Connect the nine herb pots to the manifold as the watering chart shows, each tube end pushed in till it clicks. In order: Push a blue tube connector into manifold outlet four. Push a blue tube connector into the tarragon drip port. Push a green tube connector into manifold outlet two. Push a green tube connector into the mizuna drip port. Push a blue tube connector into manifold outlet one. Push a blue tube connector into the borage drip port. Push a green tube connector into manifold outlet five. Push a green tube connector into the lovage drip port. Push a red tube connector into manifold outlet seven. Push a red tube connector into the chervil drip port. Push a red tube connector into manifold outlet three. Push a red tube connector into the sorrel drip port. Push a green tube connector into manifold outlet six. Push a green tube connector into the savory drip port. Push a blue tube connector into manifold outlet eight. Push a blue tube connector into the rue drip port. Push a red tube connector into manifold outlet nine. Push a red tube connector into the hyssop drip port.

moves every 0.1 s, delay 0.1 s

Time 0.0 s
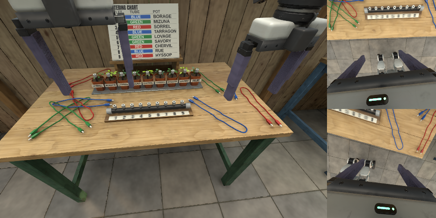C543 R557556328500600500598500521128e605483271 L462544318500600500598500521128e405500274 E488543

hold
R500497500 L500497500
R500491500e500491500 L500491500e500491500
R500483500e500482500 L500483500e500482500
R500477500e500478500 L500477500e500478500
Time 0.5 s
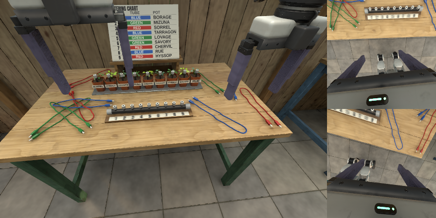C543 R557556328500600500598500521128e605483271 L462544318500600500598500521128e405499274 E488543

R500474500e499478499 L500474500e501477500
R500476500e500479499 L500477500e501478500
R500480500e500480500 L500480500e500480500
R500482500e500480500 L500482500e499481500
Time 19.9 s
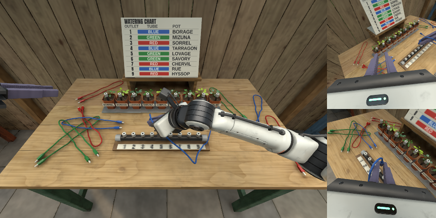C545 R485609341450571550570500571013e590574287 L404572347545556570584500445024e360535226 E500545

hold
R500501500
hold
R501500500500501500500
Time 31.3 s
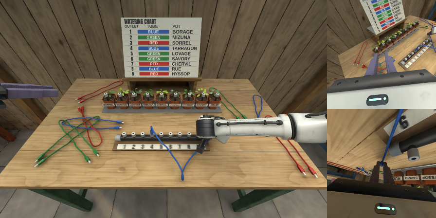C545 R565630353549571550432496573013e598552293 L404572347545556570584500445024e360535226 E500545

R486453512510513522500
R480460516512516526500
R476467519512518529500
R474474520510518530500
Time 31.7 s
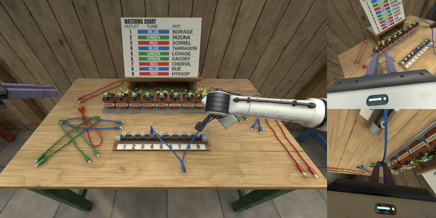C545 R558611359534578553455464582013e602548291 L404572347545556570584500445024e360535226 E500545

R473479521509518530500
R473482522508519531500e499503500
R472483522507520531500e499504500
R472484522505519532500e495507502
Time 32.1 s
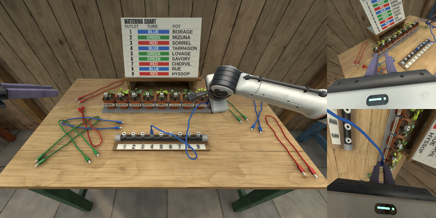C545 R546602368512582556502443582013e602549291 L404572347545556570584500445024e360535226 E500545

R471484522503519532500e494509502
R471483523502519532500e492509503
R471483523501519532500
R469482524499518532500
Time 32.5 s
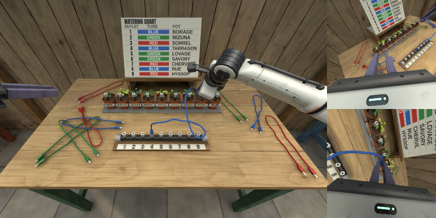C545 R534595378490580559552454572013e598553292 L404572347545556570584500445024e360535226 E500545

R468481525498518531500
R466486526497516529500
R465494527496514526500
R474506520497509518500
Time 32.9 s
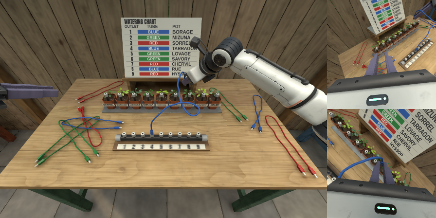C545 R517588391468573561584493553013e588558296 L404572347545556570584500445024e360535226 E500545

R487517509499504508500
R497516503501501503500
R500510500
R501504500
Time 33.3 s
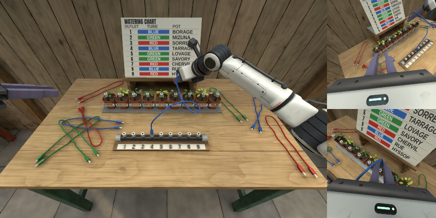C545 R514594393464570561587500550013e586562296 L404572347545556570584500445024e360535226 E500545

R500502500
hold
hold
hold
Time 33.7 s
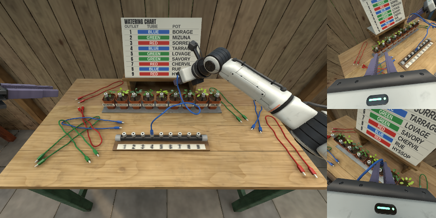C545 R514594393464570561587500550013e586562296 L404572347545556570584500445024e360535226 E500545

hold
hold
hold
hold
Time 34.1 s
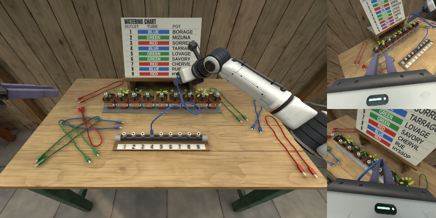C545 R514594393464570561587500550013e586562296 L404572347545556570584500445024e360535226 E500545

R500501500
R500507500
R500515500501500501500
R500520500
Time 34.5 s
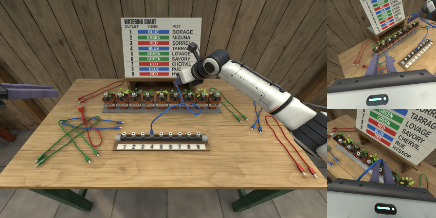C545 R514598393464570562586500550013e586564295 L404572347545556570584500445024e360535226 E500545

R500520500
R500518500501500500500e502505497
R500514500
R500510500
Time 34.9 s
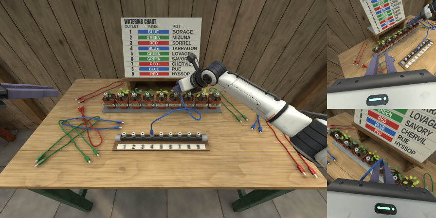C545 R514605393464569563587500550013e586567294 L404572347545556570584500445024e360535226 E500545

R500507499
hold
hold
hold
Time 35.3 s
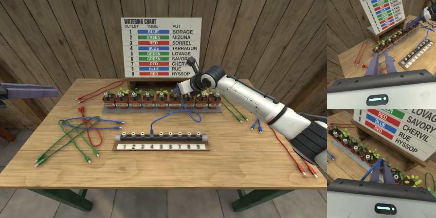C545 R514607393464569563586500550013e586567293 L404572347545556570584500445024e360535226 E500545

hold
hold
R500501500
R500503500
R500504500
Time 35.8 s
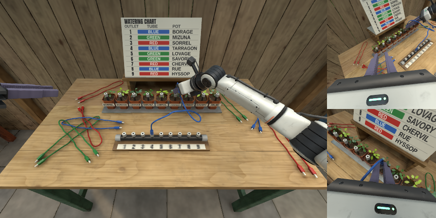C545 R514608393464569563586500550013e586568293 L404572347545556570584500445024e360535226 E500545

R500504500
R500505500499500500500
R500505500
hold
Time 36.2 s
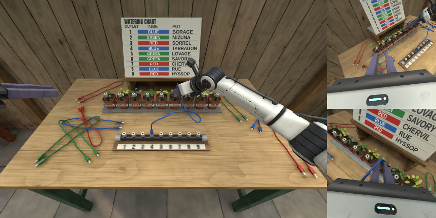C545 R514608394464569563587500550013e586568293 L404572347545556570584500445024e360535226 E500545

R500505499
hold
R500504500
R500505500
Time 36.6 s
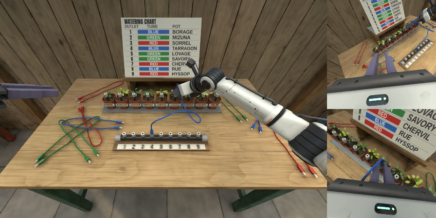C545 R514609393464569563587500550013e586568293 L404572347545556570584500445024e360535226 E500545

hold
R500505499
R500506500
hold
hold
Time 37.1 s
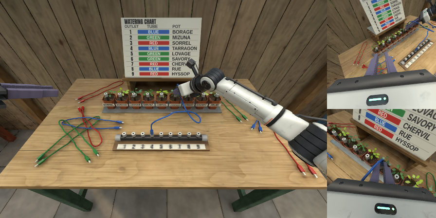C545 R514609394463568563586500550013e586569293 L404572347545556570584500445024e360535226 E500545

R501506500
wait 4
R501507499
R501507499499501500500
R501508500
R501509500499500500500
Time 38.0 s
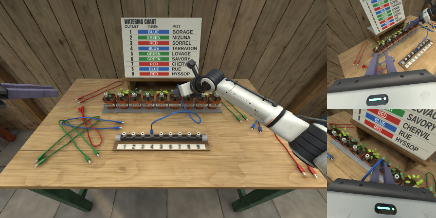C545 R514609394463568564587500550013e586569293 L404572347545556570584500445024e360535226 E500545

R501510500
R501511500500500499500
R501512500
R501513500
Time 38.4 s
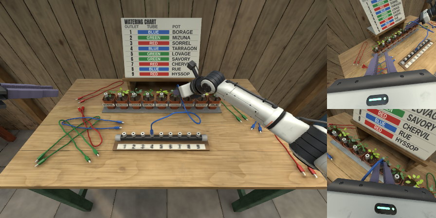C545 R514610394463566565587499550013e587570292 L404572347545556570584500445024e360535226 E500545

R501512500499501500500
R501511500
R501512500499500500500
R501513499
